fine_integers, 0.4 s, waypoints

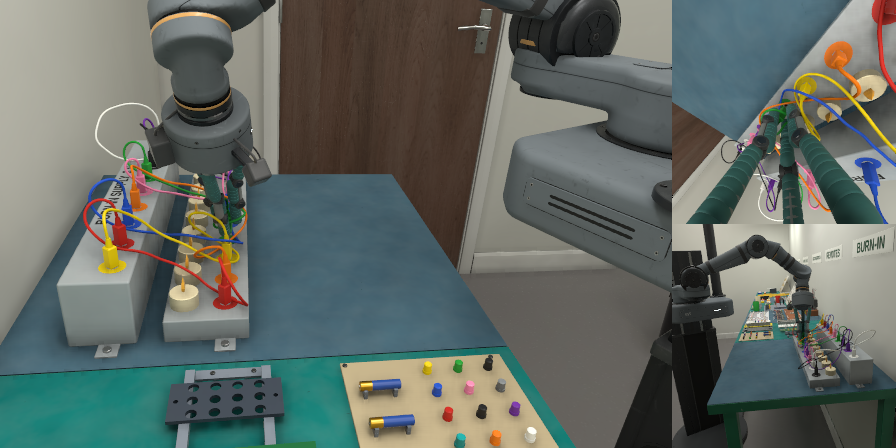R 432 398 71, 33 -25 -91, -73 54 -41, 14. Base. Camera -219 686 415, 72 -54 -44, -57 -82 6
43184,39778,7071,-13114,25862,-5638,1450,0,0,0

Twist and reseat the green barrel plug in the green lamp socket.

43448,40088,7107,-9812,27784,-6029,717,7,-4,-2
